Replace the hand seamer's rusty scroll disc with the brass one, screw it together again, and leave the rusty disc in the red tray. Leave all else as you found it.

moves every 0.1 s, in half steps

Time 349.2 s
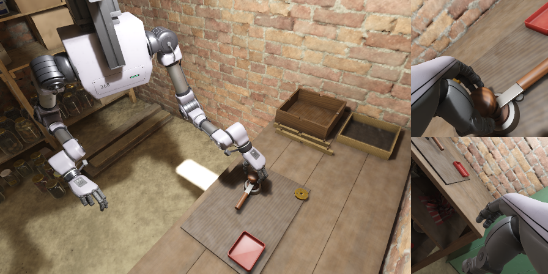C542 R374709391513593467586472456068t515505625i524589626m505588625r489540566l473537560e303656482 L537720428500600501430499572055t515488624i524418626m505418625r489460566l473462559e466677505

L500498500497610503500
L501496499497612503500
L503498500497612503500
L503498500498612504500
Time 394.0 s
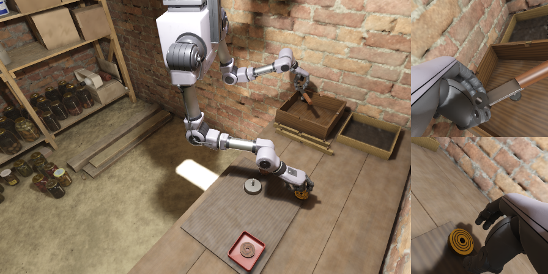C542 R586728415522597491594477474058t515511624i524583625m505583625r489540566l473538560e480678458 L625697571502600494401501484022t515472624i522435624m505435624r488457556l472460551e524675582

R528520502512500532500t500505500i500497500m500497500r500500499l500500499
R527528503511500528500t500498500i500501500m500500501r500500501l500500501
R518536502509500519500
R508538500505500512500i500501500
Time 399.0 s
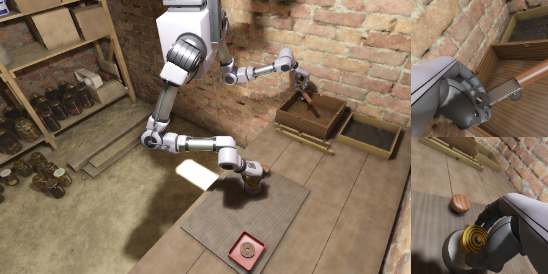C542 R537725429508600503596491525047t515516625i523577626m505577625r488543555l472540550e434666442 L625697572502600494401500484022t516472624i522435624m505435624r488457556l472460551e524675582

R501504501
R504502502 Lt502472490
hold
R503500500
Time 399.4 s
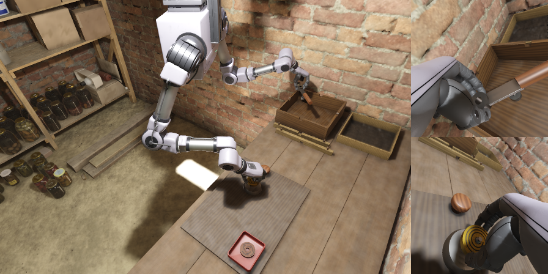C542 R538726429508600503596491525047t515515625i523577626m505577625r488543555l472540550e435667442 L625697571502600494401500484022t515472624i522435624m505435624r488457556l472460551e524675582

R503502500
R500504500
hold
hold
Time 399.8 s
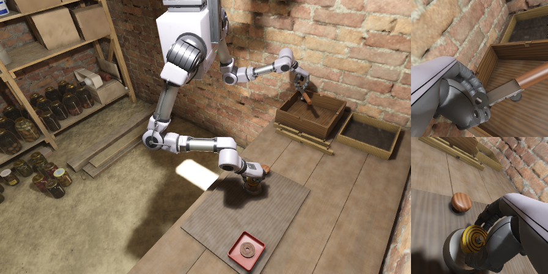C542 R538727429508600503596491525047t515515625i523577626m505577625r488543555l472540550e435667443 L625697571502600493401500484022t514472624i522435624m505434625r488457556l472460551e524675582

hold
R500504500500500506500
R503510500497500511500
R503518500497500511500
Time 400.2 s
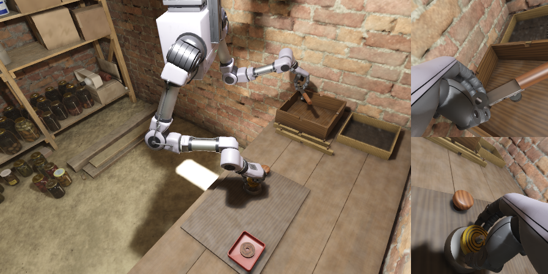C542 R538728429504600502597495525047t515515625i523577626m505577625r488543555l472540550e437668444 L625697571502600493401501484022t514472624i522435624m505434625r488457556l472460551e524675582

R501524501498500510500
R500522500
R500518500t502525495i499487498m500487497 Lt505471490m500513495
R500510500t500509499i500496499m500496499
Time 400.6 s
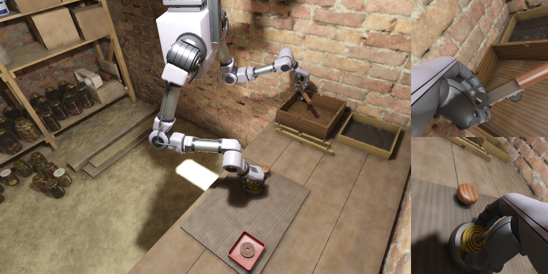C542 R538733429500600501597500525047t515515625i523578626m505577625r488543555l472540550e440670447 L625697571502600493401500484022t515472624i522435624m505435625r488457556l472460551e524675582

Rt500499500i500501500m500501500
hold
Rt500499500m500501500
Ri500501500m500501500
Rt500497500i500503500m500503500
Rt500492500i501507500m500507500r500499503l500499503
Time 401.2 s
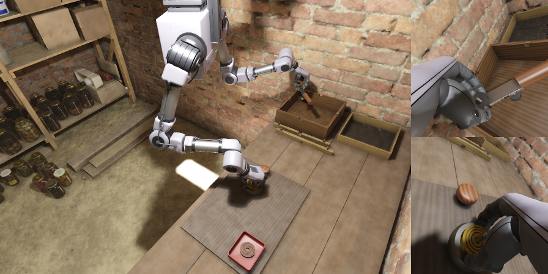C542 R538733429500600501597500525053t515513624i524581626m505580625r488543556l472540550e440671447 L625697571502600493401500484022t515472625i522435624m505435624r488457556l472460551e524675582

Rt500490500i501507500m500510500r500499505l500499504
Rt500493500i500503500m500510500r500499506l500499505
Rt500499500m500510501r500499506l500499505
Rt500503500r500499505l500499504
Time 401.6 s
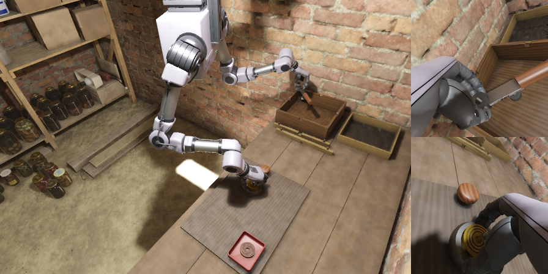C542 R538733429500600501597500525068t515505624i524586626m505590625r489541562l473539556e440671447 L625697571502600493401500484022t515472625i522435624m505435624r488457556l472460551e524675582

Rm500498500r500499504l500499504
Rm500494500
Rt500510500i500496500m500495500l500500501
R500496500t501516499i499492499m500495499r500500499l500500499
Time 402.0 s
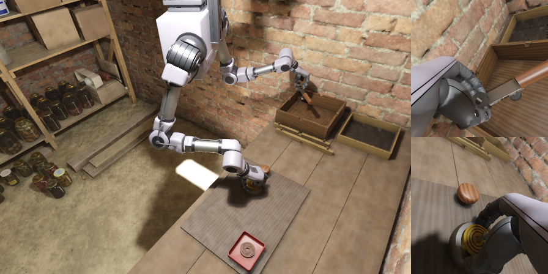C542 R538733429500600501597500525059t515511625i524584626m505587625r489540566l473538559e440671447 L625697571502600493401500484022t515472625i522435624m505435624r488457556l472460551e524675582

R500482500t501510500i500495500
R500466500499500499500t500498500i500502500m500500499r500500499
R497444500496500496500t500490500i501507500m500503501r500500501l500500501
R487432501493500490500t499489500
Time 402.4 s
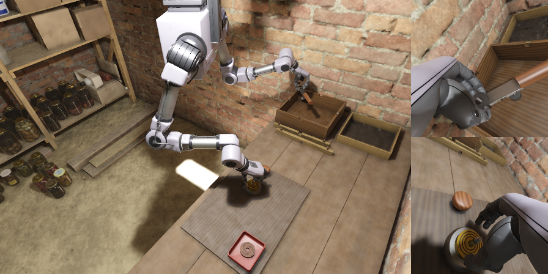C542 R537724429503600499597498525060t515511625i524585625m505586625r489540565l473538559e437669445 L625697571502600493401500484022t515472625i522435624m505435624r488457556l472460551e524675582

R477438502490500480500
R470450503486500472500t500497500
R464458505485500471500
R466464504485500471500
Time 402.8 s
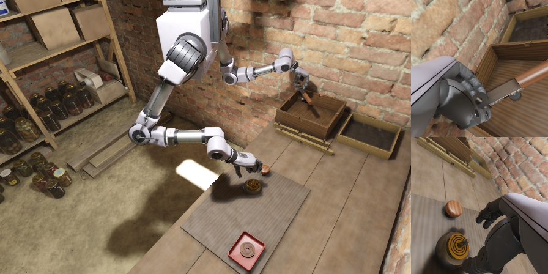C542 R532714429519598490595484526066t515506625i524587625m505587626r489540566l473538559e422659444 L625697571501600493401500484022t515472625i522435624m505435624r488457556l472460551e524675583

R474476501487500477500
R483486502491500484500
R493492501495500491500
hold
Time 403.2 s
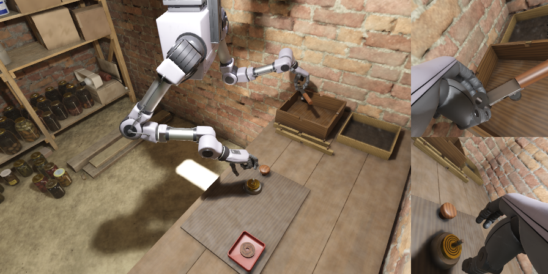C542 R529709429532593483592474527066t515506625i524587625m505587626r489540566l473538559e414653446 L625697571501600493401500484022t515472625i522435624m505435624r488457556l472460551e524675582

hold
Lt503471489
B499499499
B497495494
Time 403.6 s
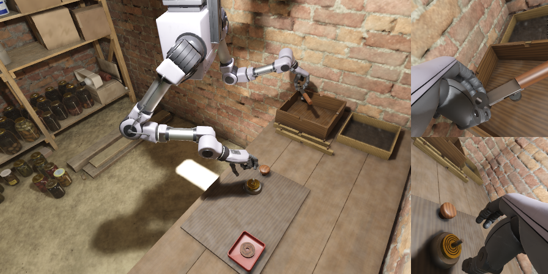C542 R528710429532593483593474527066t515506625i524587625m505587626r489540566l473538559e414653446 L625697571502600494401501485022t515472624i522435624m505435624r488457556l472460551e523675582

B493489484
B488481472
B482473460
B477465450
